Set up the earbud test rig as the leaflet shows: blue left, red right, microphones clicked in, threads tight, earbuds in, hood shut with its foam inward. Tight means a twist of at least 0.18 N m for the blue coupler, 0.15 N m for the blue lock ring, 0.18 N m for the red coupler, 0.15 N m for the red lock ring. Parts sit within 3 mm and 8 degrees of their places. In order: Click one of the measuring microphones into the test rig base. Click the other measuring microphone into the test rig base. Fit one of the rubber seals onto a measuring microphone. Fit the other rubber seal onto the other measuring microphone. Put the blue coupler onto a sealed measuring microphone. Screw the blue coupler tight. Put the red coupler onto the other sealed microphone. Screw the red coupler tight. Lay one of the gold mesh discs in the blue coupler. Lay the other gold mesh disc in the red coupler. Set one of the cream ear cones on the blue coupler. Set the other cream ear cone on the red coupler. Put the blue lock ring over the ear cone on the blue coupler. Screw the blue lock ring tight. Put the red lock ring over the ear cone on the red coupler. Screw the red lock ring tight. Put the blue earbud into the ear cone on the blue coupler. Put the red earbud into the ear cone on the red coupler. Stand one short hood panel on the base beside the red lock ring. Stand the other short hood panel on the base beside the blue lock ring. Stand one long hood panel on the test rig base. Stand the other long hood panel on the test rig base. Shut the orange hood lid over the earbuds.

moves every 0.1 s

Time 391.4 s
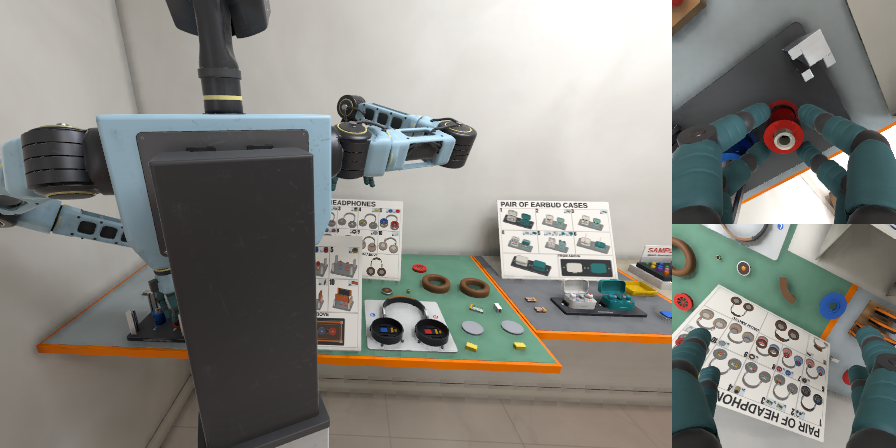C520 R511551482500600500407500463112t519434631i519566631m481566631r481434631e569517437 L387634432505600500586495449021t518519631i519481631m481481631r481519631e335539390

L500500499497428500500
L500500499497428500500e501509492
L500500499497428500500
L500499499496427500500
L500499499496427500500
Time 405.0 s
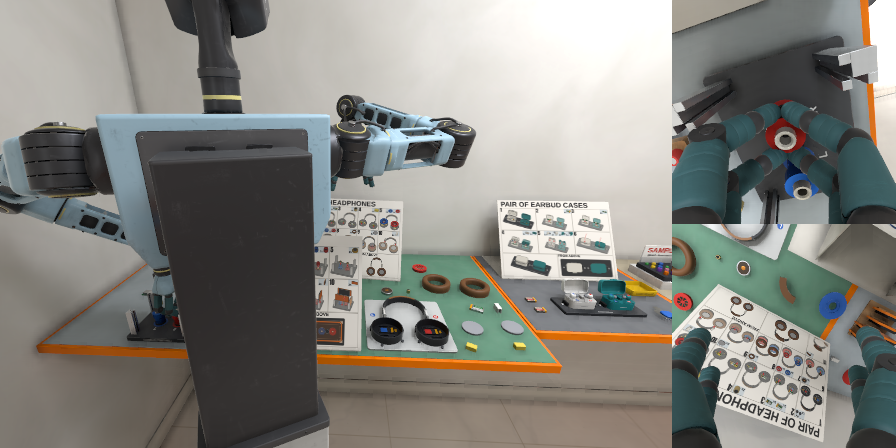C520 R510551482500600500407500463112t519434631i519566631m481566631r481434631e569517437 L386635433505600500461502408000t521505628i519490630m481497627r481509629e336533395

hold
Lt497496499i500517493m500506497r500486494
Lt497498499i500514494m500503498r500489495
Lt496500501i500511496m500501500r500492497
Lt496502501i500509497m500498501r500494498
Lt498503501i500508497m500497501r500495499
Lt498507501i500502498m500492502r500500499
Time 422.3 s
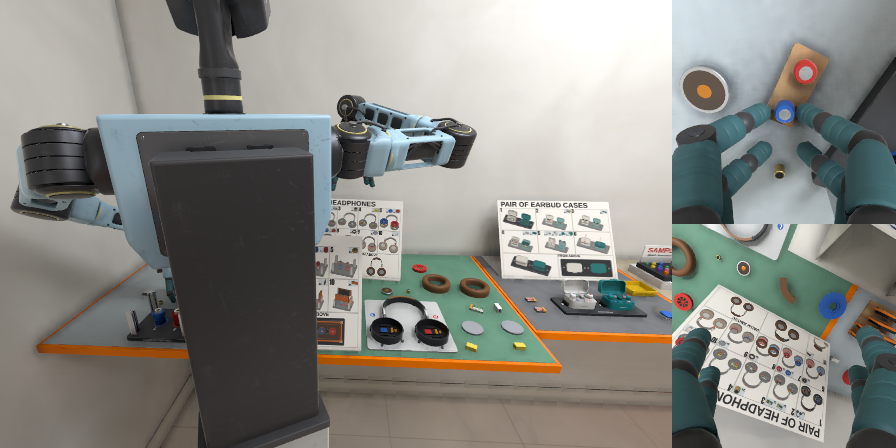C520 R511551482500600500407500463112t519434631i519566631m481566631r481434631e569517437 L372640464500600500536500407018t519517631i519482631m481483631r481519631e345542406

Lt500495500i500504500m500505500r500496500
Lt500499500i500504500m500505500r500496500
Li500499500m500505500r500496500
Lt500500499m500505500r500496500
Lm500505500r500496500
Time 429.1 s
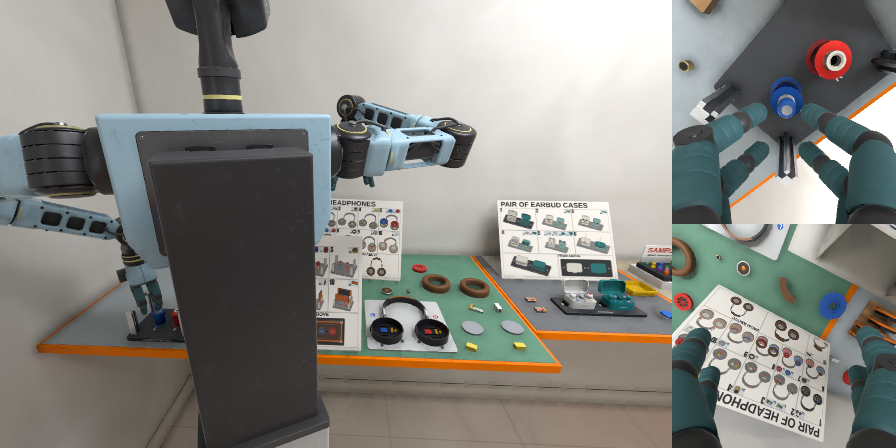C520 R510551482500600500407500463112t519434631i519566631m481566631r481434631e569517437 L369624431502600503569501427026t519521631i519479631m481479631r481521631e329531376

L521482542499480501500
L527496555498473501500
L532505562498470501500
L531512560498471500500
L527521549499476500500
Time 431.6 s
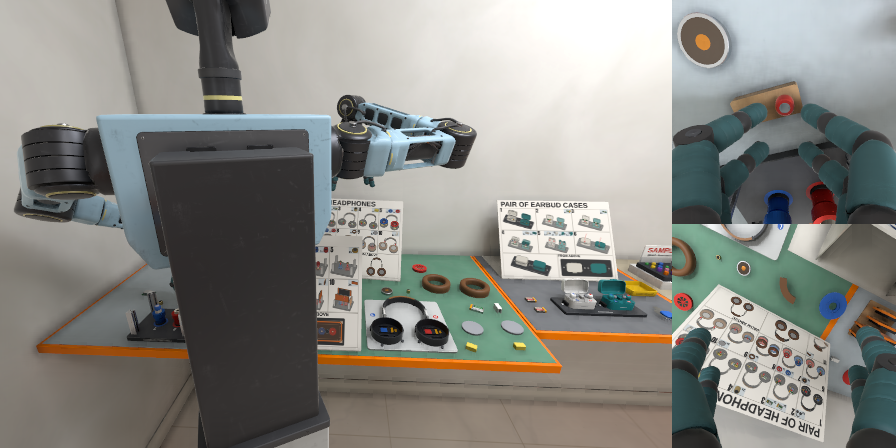C520 R511551482500600500407500463112t519434631i519566631m481566631r481434631e569517437 L384637460500600499595500467026t519521631i519479631m481479631r481521631e346543406

hold
hold
hold
hold
hold
Lt500495500i500505500m500504500r500496500
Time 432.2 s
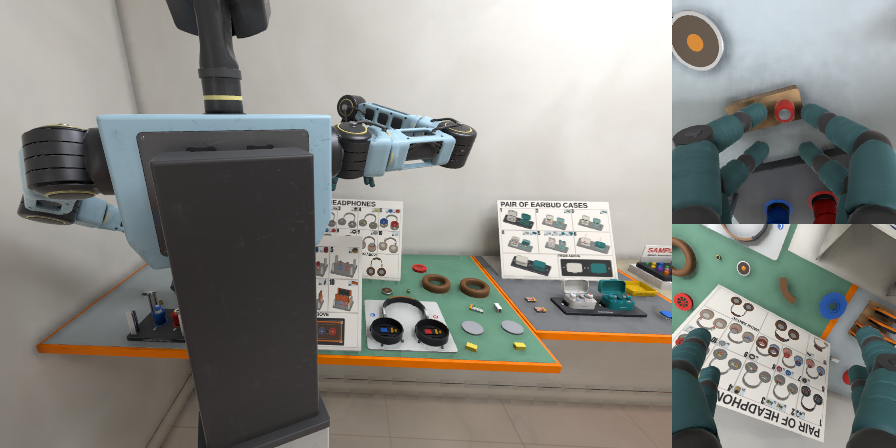C520 R511551482500600500407500463112t519434631i519566631m481566631r481434631e569517437 L384640460499600500595501467026t519521631i519479631m481479631r481521631e347545407

L500499499
Lt500495500i500505500m500504500r500496500
Lt500495500i500506500m500504500r500496500
Lt500495500i500505500m500504500r500496500
Lt500495500i500506500m500504500r500496500
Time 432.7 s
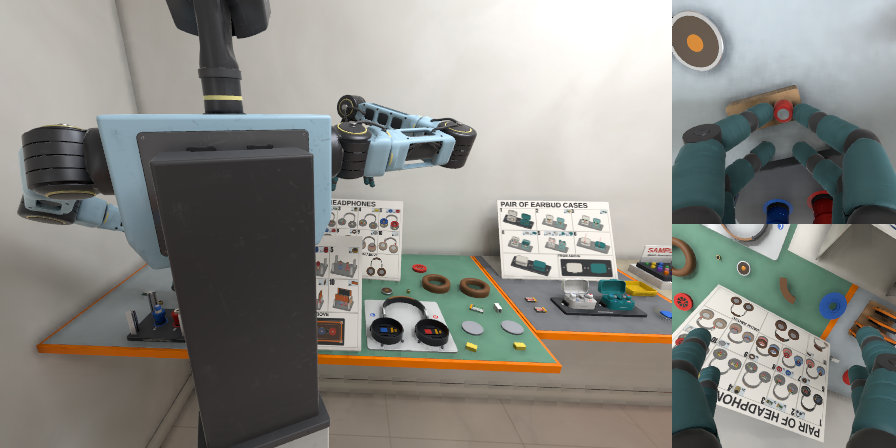C520 R511551482500600500407500463112t519434631i519566631m481566631r481434631e569517437 L384639460499600500595501467013t519514631i519484632m481485631r481515631e347544407

Lt500501500i500501499m500504500r500496500
Lm500504500r500496500
Lm500504500r500496500
Lm500504500r500496500
L499499498m500504500r500496500
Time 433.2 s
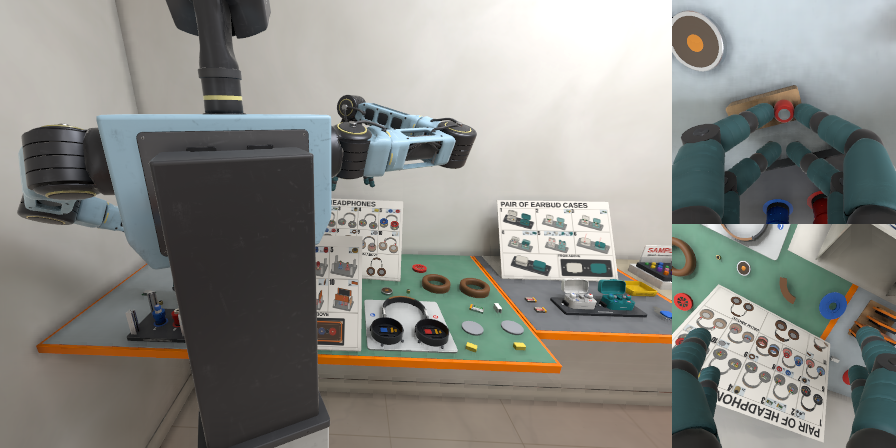C520 R511551482500600500407500463112t519434631i519566631m481566631r481434631e569517437 L384639460499600500595500467014t519515631i519484631m481491631r481509631e347545407

L499497498m500504500r500496500
L499491499t500499500m500501500r500499500
L500484499t500494498i500508497m500506497r500494497
L500473493500501500500t500489496i500515494m500513493r500487493
L499461481500503500500t500487494i500519491m500517490r500483490
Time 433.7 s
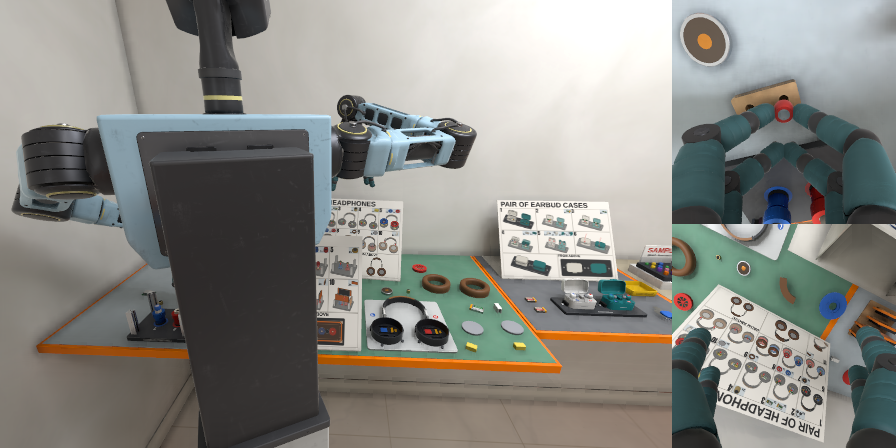C520 R511552482500600500407500463112t519434631i519566631m481566631r481434631e569517437 L384634460499600500594501467011t519513631i519486630m481494630r481506630e345543406

L499458463500507500500m500516491r500484491
L499464443500512499500i500519492
L500475430499515499500
L500483426499516499500
L501492435499513500500
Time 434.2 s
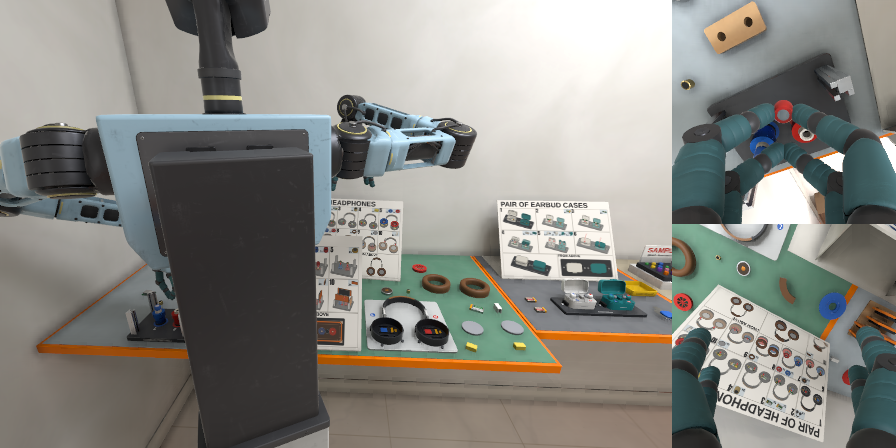C520 R511551482500600500407500463112t519434631i519566631m481566631r481434631e569517437 L384622438500600501588501452010t519513630i519486630m481495629r481505629e334535391

L501502453499510500500
L501507471
hold
L500504494
hold
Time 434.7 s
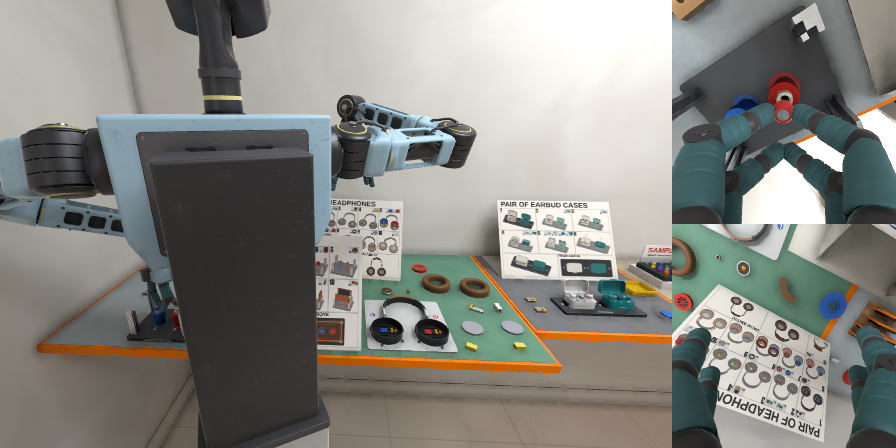C520 R511551482500600500407500463112t519434631i519566631m481566631r481434631e569517437 L384624428500600500584500446010t519513630i519486630m481495629r481505629e332534384

hold
hold
L500502499
L500505499
L500507499
L500508499
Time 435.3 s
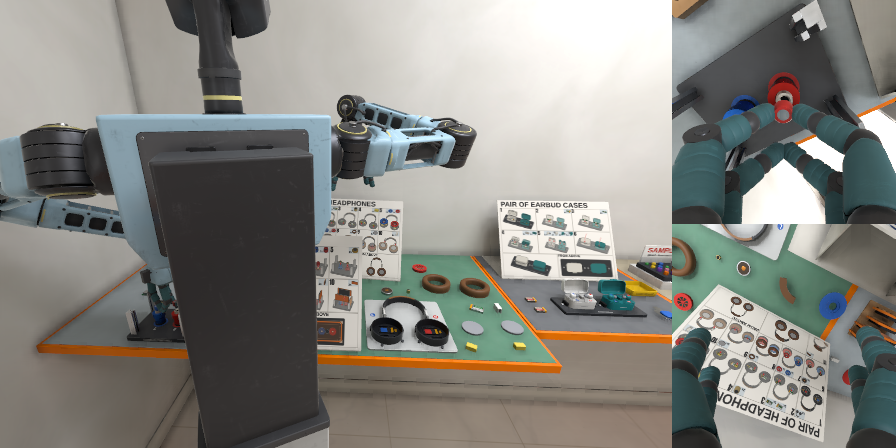C520 R511551482500600500407500463112t519434631i519566631m481566631r481434631e569517437 L384625428500600500584500446010t519513630i519486630m481495629r481505629e332535384

L500510499
L500513498
L500511498
hold
hold
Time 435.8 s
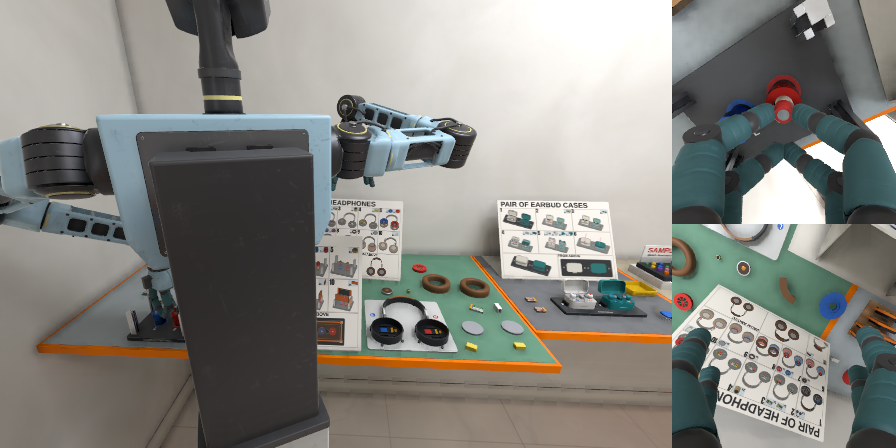C520 R511551482500600500407500463112t519434631i519566631m481566631r481434631e569517437 L384629428500600500584500446010t519513630i519486630m481495629r481505629e333537385

hold
Lt500492497i500515494m500512494r500488494
Lt500497499i500505498m500504498r500496498
Lt500501500i500499500m500499500r500501500
Lt500503500i500497500m500497500r500503500
Lt500505500i500495500m500495500r500505500
Lt500507500i500493500m500489500r500511500
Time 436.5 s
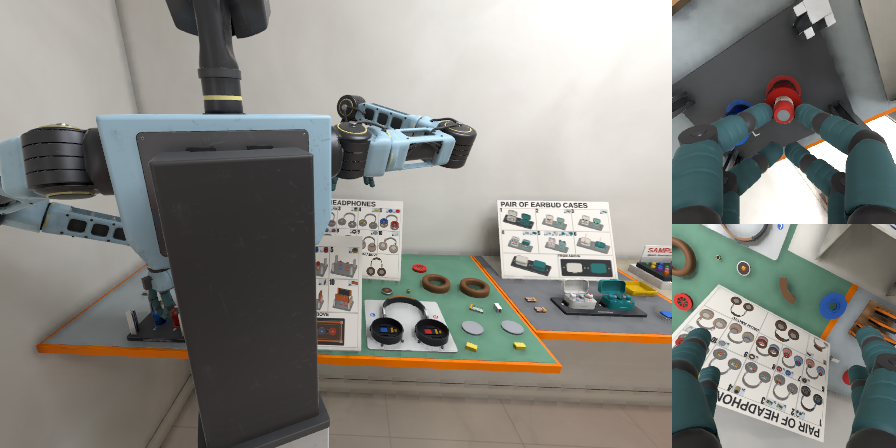C520 R511551482500600500407500463112t519434631i519566631m481566631r481434631e569517437 L384629428500600500584500446018t519517630i519482631m481491630r481509630e333537385

Lt500505501i500496500m500489501r500511501
Lt500502501i500499500
hold
Lt500499500
L500498499
L500491499m500499501
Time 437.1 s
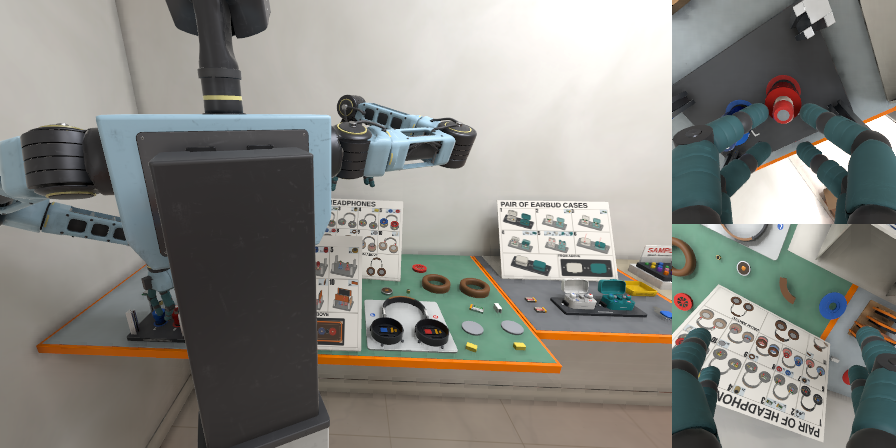C520 R511551482500600500407500463112t519434631i519566631m481566631r481434631e569517437 L384629428500600500584500446024t519520631i519480631m481481631r481519631e333537385

L499481499
L494468500
L487456501r500501500e492476487
L481445503
L476438503
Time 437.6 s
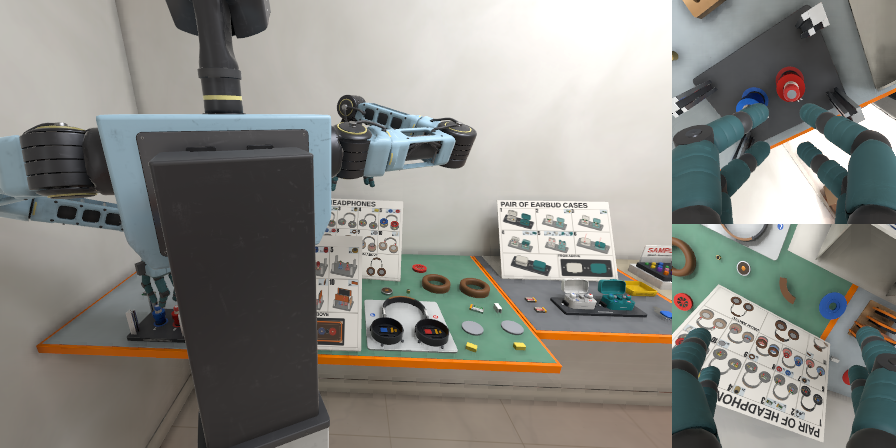C520 R511551482500600500407500463112t519434631i519566631m481566631r481434631e569517437 L381617429500600501584500446024t519520631i519480631m481480631r481520631e330530381

L475438503
L477444503
L483462502
L488481501
hold
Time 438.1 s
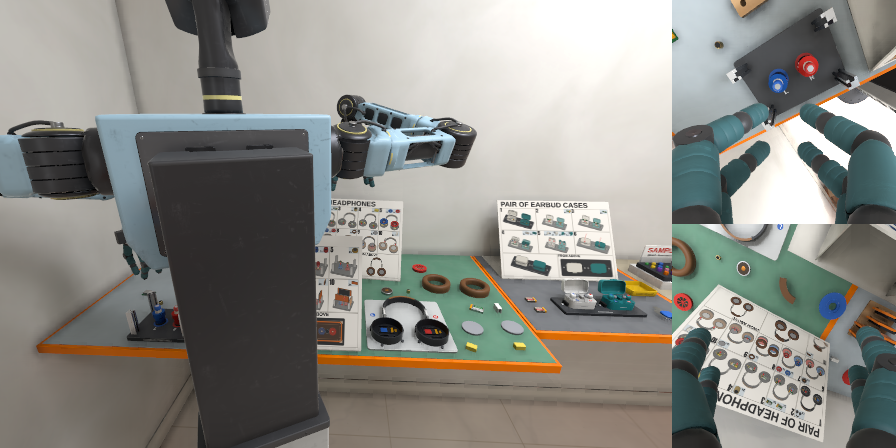C520 R511551482500600500407500463112t519434631i519566631m481566631r481434631e569517437 L373598430500600501584500446024t519520631i519480631m481480631r481520631e328523371

hold
hold
L500500499
hold
hold
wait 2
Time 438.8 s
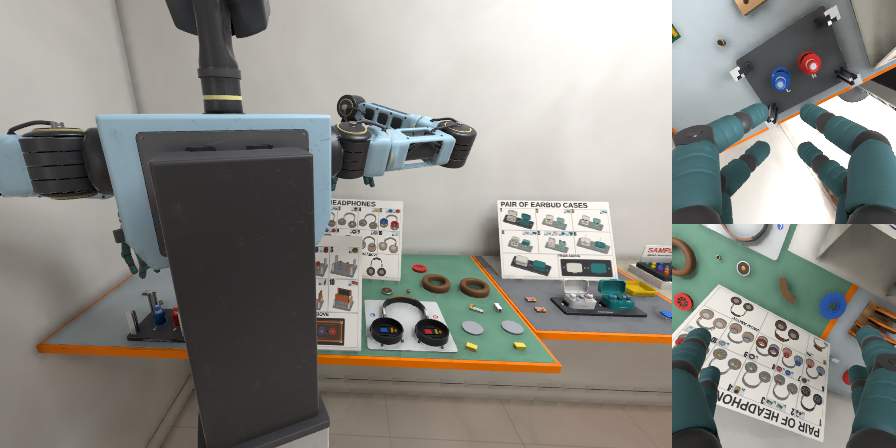C520 R511551482500600500407500463112t519434631i519566631m481566631r481434631e569517437 L372598430500600500584500446024t519520631i519480631m481480631r481520631e328523371

B501492505
B503480514
B505466524
B507455532
B508447536
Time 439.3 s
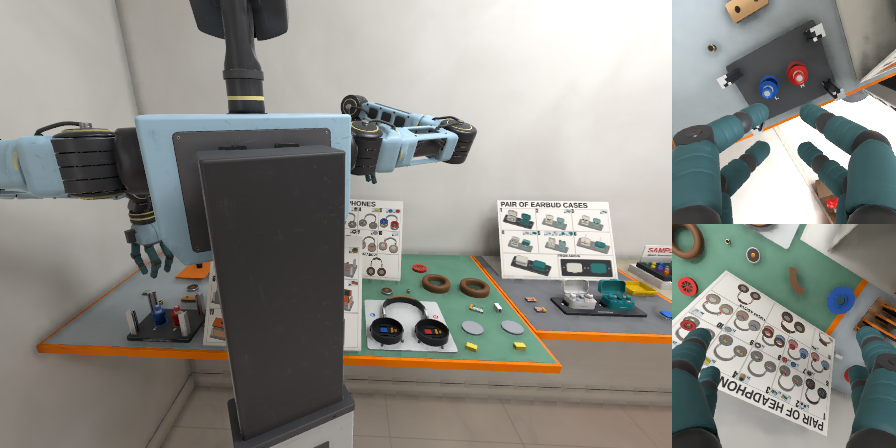C520 R515551493500600500410500456112t519434631i519566631m481566631r481434631e575517450 L381598431500600500588500453024t519520631i519480631m481480631r481520631e338523370

B508445538
B508448536
B507456531
B505468523
B502482513
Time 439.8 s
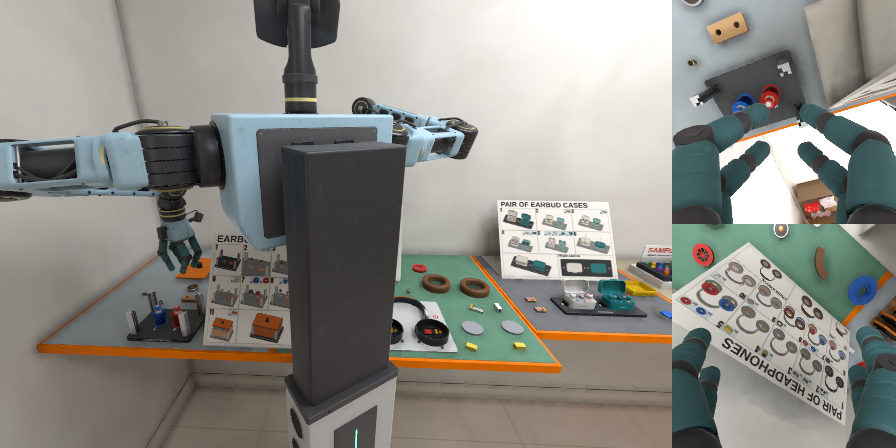C520 R522552512500600499415500447112t519434631i519566631m481566631r481434631e586517476 L395597435500600500593500462024t519520631i519480631m481480631r481520631e360523368

hold
hold
hold
hold
hold
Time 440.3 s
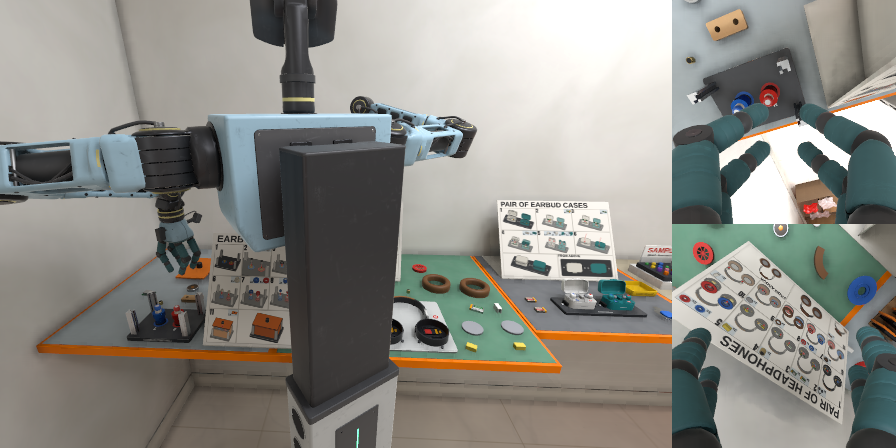C520 R521551511500600500415500447112t519434631i519566631m481566631r481434631e587517478 L395598434500600500593500462024t519520631i519480631m481480631r481520631e362523369

L502490504i500499500m500502499
L500483507500502500500t500496499i500505499m500507498r500495499
L498487517500514500500t500498500i500502500m500501499r500498500
L496500528500528500500t500496499i500506498m500507498r500494498
L496517542500543500500t500501501i500500501m500498501r500501501
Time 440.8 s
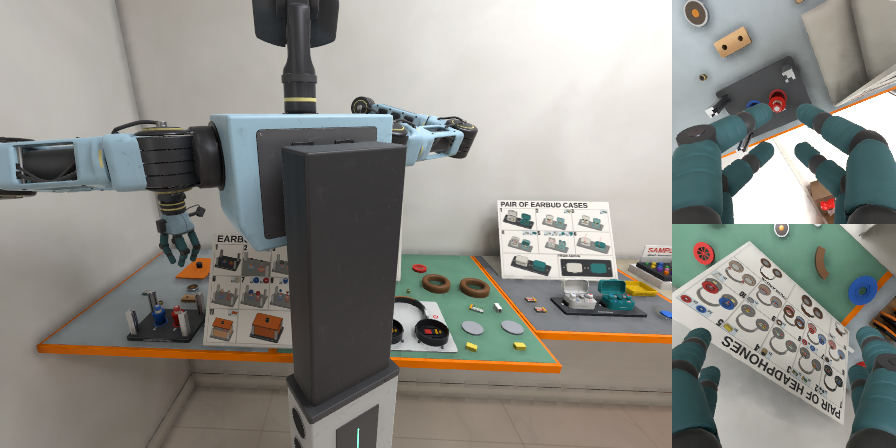C520 R521551511500600500415500447112t519434631i519566631m481566631r481434631e587517478 L393595440500600500585500447017t519517630i519484630m481485630r481516630e361522372

L496529553500551500500i500499501r500501501
L497536559500556500500
L499538559501558500500e521513555
R500499498 L505536552501559500500e523513550
L515532543502556500500e525512546
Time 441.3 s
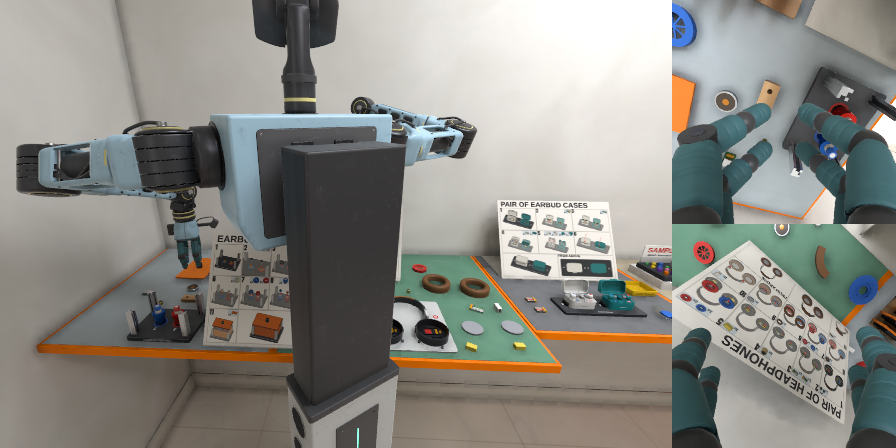C520 R521551511500600500415500447112t519434631i519566631m481566631r481434631e587517478 L389609462501600498526498403020t519518631i519482631m481482631r481518631e364526393

L534527530502542500500
L553521518502526500500
L569515502
L577508490501505500500
L579503482
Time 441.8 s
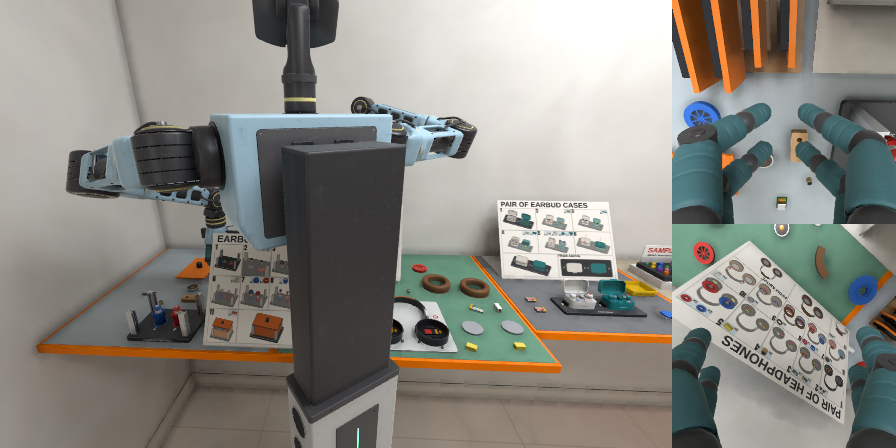C520 R521551511500600500415500447112t519434631i519566631m481566631r481434631e587517478 L410616471500600499495499400020t519518631i519482631m481482631r481518631e371531410

L574501479
L556505482
L537510487
L519510492
hold
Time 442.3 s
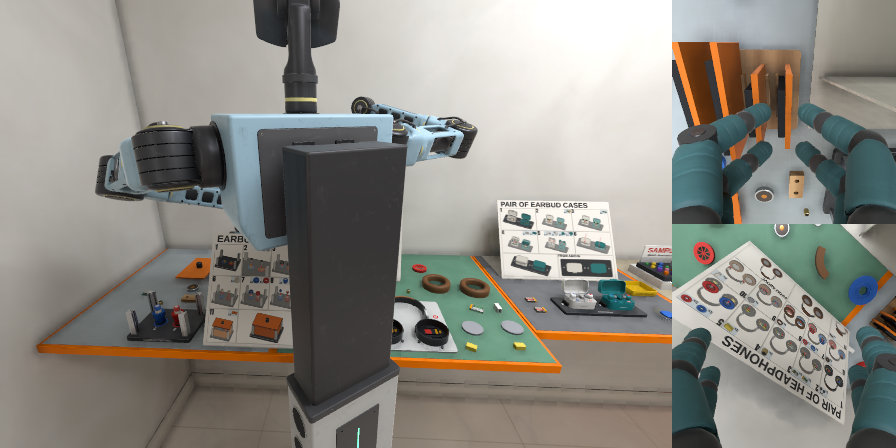C520 R521551511500600500415500447112t519434631i519566631m481566631r481434631e587517478 L429618469500600499495499400020t519518631i519482631m481482631r481518631e379535419

L502502498
hold
hold
L498504498
L497508497
L497511497
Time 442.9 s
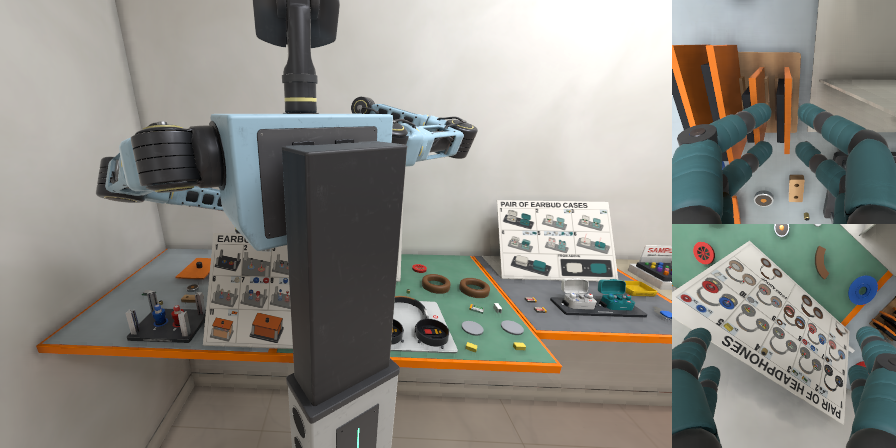C520 R521551511500600500415500447112t519434631i519566631m481566631r481434631e587517478 L429620469500600500495500400020t519518631i519482631m481482631r481518631e379536419

L498512497501500500500
L499513498
L499513499
L499513499
L499513499
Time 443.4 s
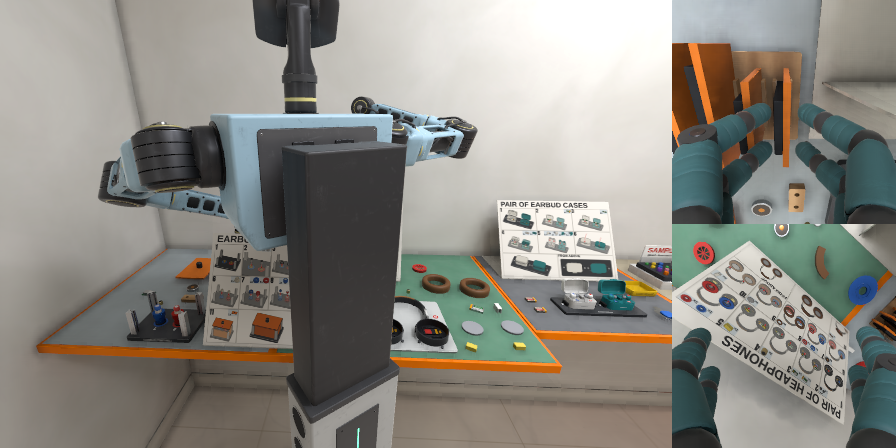C520 R521551511500600500415500447112t519434631i519566631m481566631r481434631e587517478 L429625469500600500495500400020t519518631i519482631m481482631r481518631e380539419

hold
hold
hold
hold
L500500500t500494500i500505500m500505500r500495500
hold
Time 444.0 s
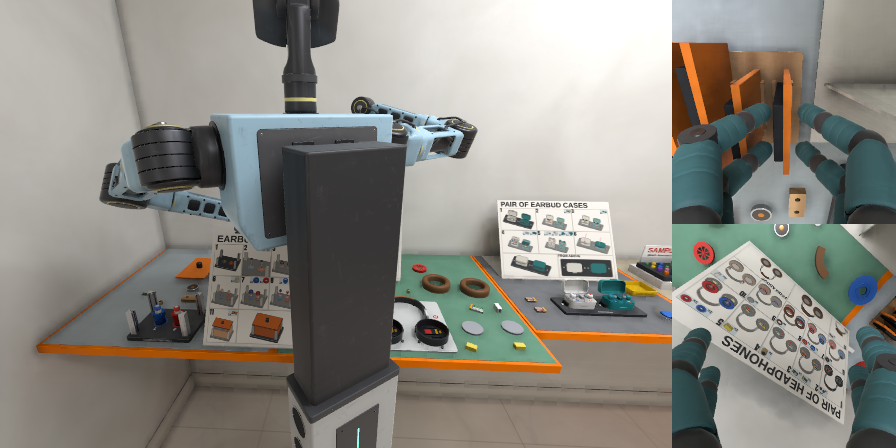C520 R521551511500600500415500447112t519434631i519566631m481566631r481434631e587517478 L429627469500600500495500400019t519518632i519483631m481483631r481517631e380540419

Lt500494500i500505500m500505500r500495500
L500500500t500494500i500505500m500505500r500495500
Lt500498499i500502499m500502499r500499499
Lt500491495i500513494m500513494r500487494
Lt500484491i500525487m500524487r500476487
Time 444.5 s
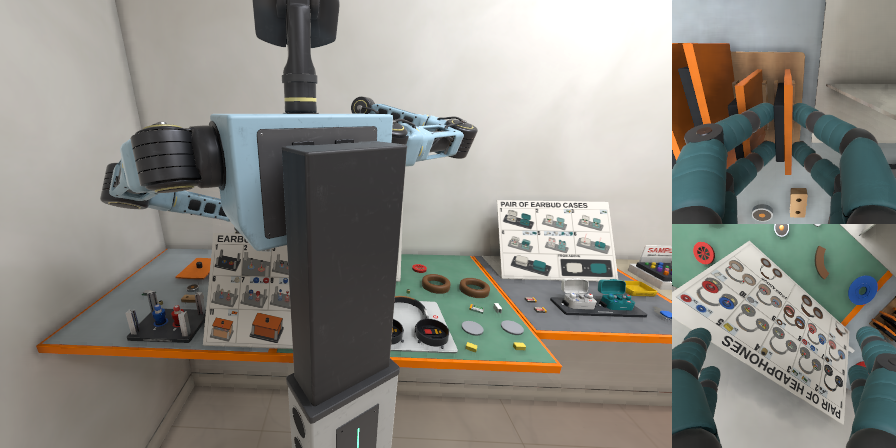C520 R521551511500600500415500447112t519434631i519566631m481566631r481434631e587517478 L429627469500600500495500400010t519512631i519486631m481487631r481513631e381540419

Lt500479488i500531481m500531481r500470482
Lt500480490m500530482
Li500530482r500471483
L499498498
L499496498
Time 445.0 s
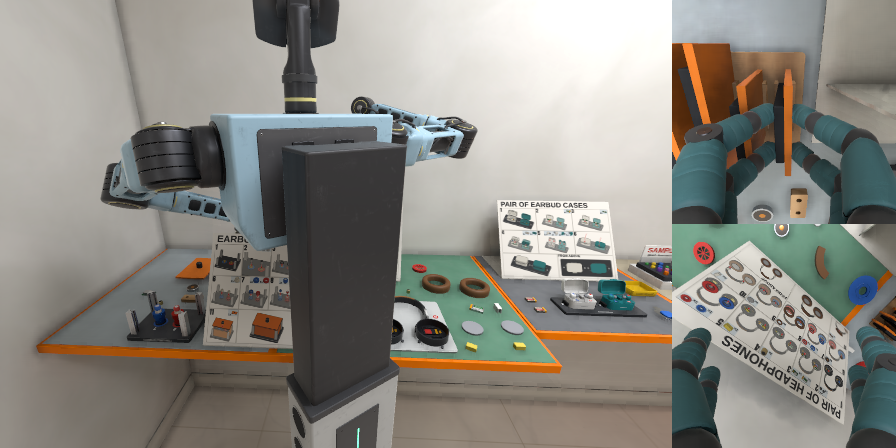C520 R521551511500600500415500447112t519434631i519566631m481566631r481434631e587517478 L429627469500600500495500400007t519511630i519487631m481488631r481512630e381540419

L499492499
L500485499
L494476501
L484464503
L467464508
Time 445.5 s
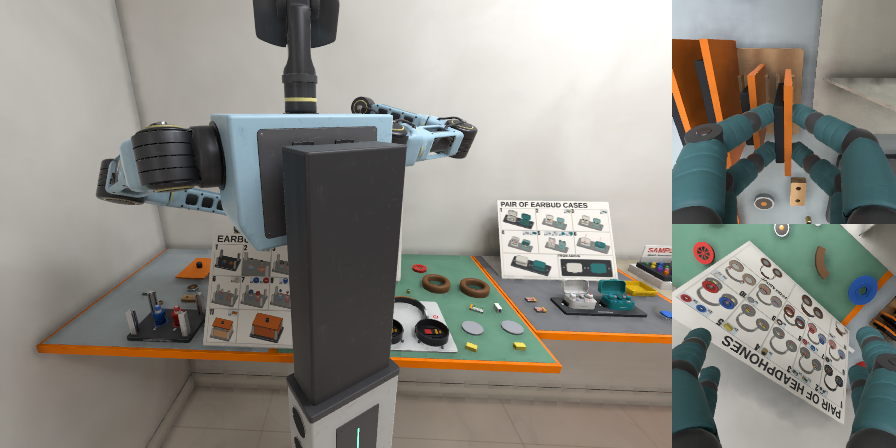C520 R521551511500600500415500447112t519434631i519566631m481566631r481434631e587517478 L427621470500600501495500400007t519511630i519487631m481488631r481512630e378536418

L449473513
L434485516
L426493518
L427495512500497500500
L433495501500494500500
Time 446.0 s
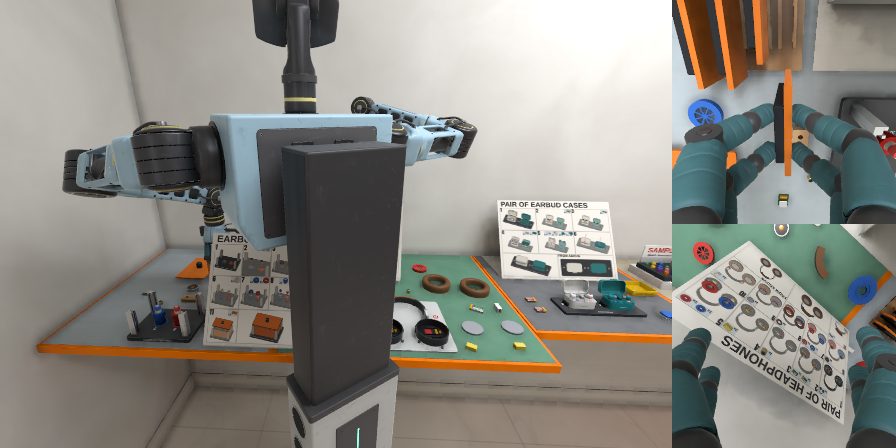C520 R521551511500600500415500447112t519434631i519566631m481566631r481434631e587517478 L403614471500600500495500400007t519511630i519487631m481488631r481512630e370530408

L445493489500484500500
L461492479500470501500
L476491471501458501500
L487490465501450501500
L495489459501448501500e484493467
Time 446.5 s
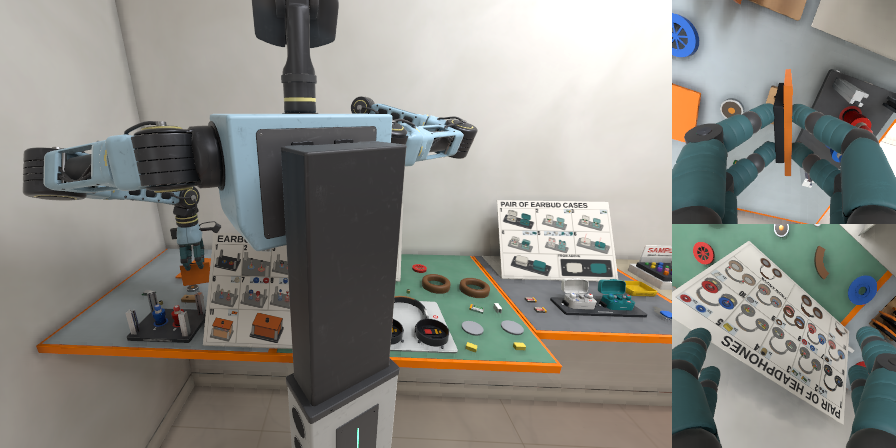C520 R521551511500600500415500447112t519434631i519566631m481566631r481434631e587517478 L389611461500600501534501406007t519511630i519487631m481488631r481512630e364528393

L500489454500447501500
L503488451500446501500
L504488448500446500500
L505488448500447500500
L505488449500449500500
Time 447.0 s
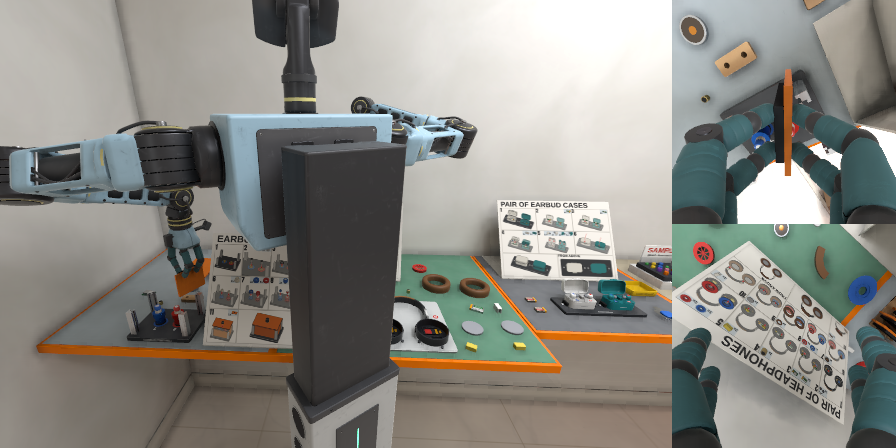C520 R521551511500600500415500447112t519434631i519566631m481566631r481434631e587517478 L393606443498600501588503453007t519511630i519487631m481488631r481512630e362526378

L505493458499457501500
L503502470499469501500
L503507482499482500500
L501507491
hold
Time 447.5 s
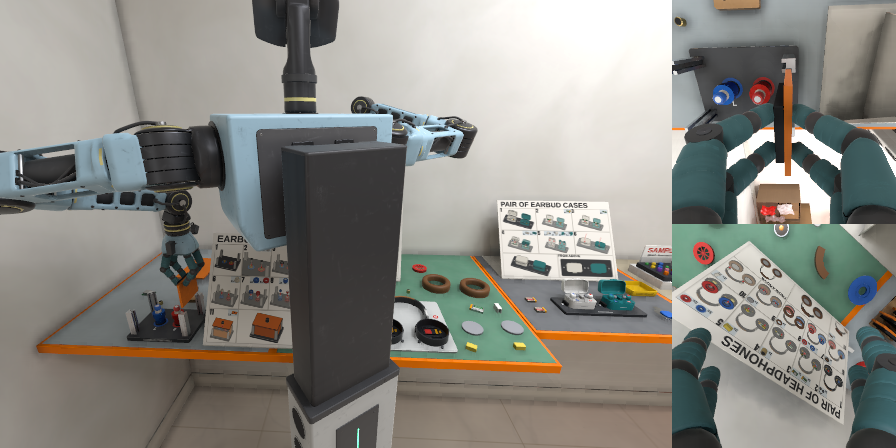C520 R521551511500600500415500447112t519434631i519566631m481566631r481434631e587517478 L397606432497600500600503493007t519511630i519487631m481488631r481512630e362527369

L500501498
hold
hold
L500501499t500482491i500531482r500472484
L500502500500500501500
L500503499
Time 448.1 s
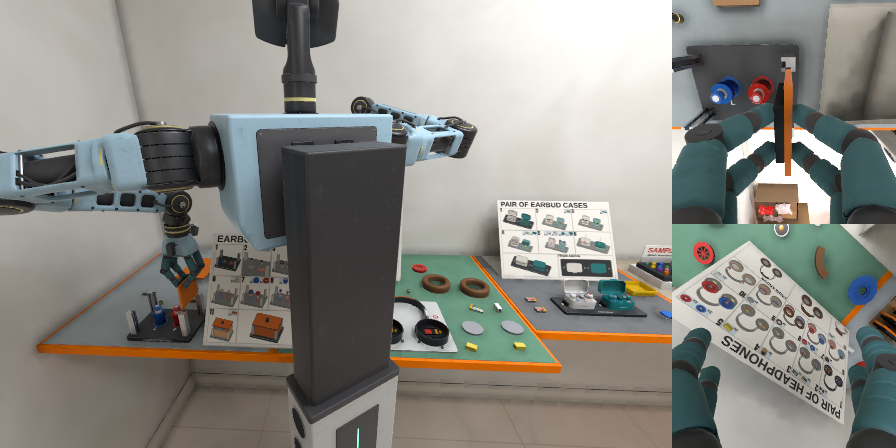C520 R521551511500600500415500447112t519434631i519566631m481566631r481434631e587517478 L397607432497600500600503493007t519511630i519487631m481488631r481512630e362527369

L500504499
L501506499
L501507499
L500508499
L500508498
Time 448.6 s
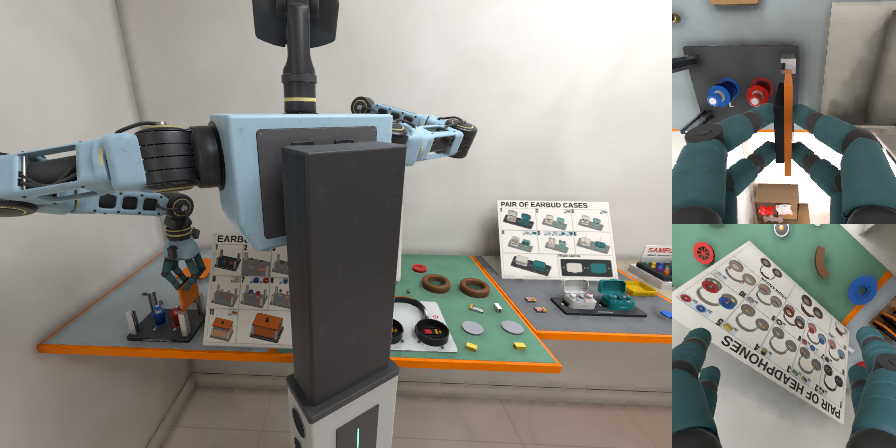C520 R521551511500600500415500447112t519434631i519566631m481566631r481434631e587517478 L397610432496600499600503493007t519511630i519487631m481488631r481512630e362528370

L500506498
hold
L500501499
hold
hold
L500509499
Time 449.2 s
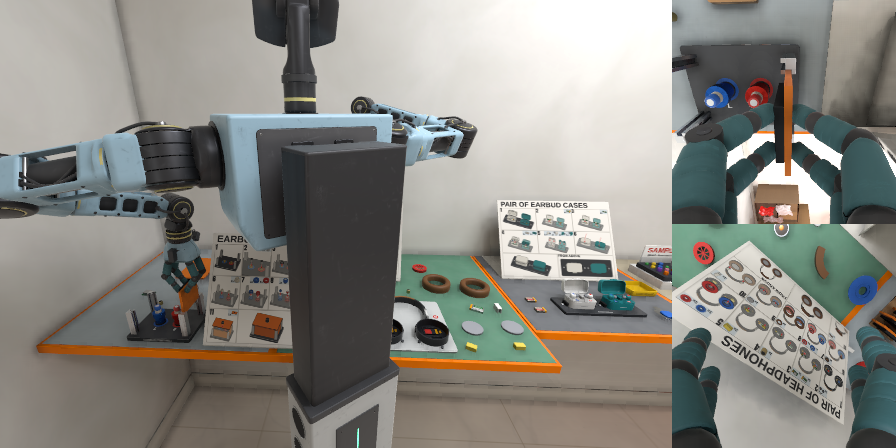C520 R521551511500600500415500447112t519434631i519566631m481566631r481434631e587517478 L397611432496600499600504493007t519511630i519487631m481488631r481512630e362528371

L500519499
L500528499e503509510
L500532499e503508512
L500529499e503508510
L500523499
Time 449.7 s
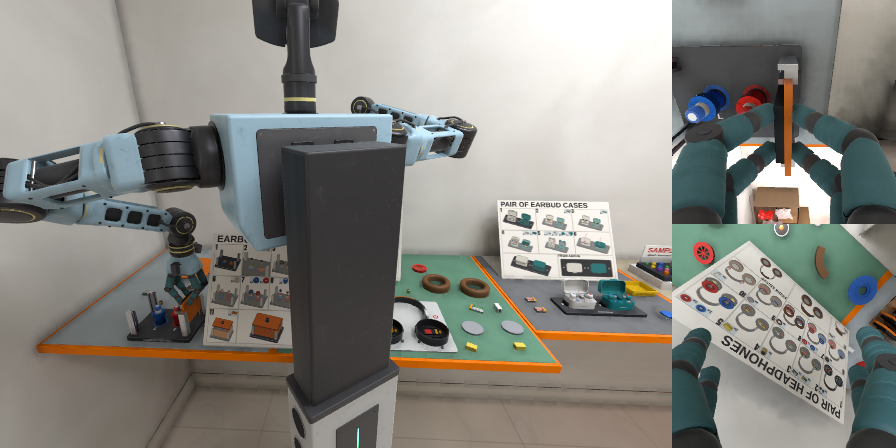C520 R521551511500600500415500447112t519434631i519566631m481566631r481434631e587517478 L397622432496600499600503493007t519511630i519487631m481488631r481512630e362531374

L500518499
L500514498
L500509498
L500505499
hold
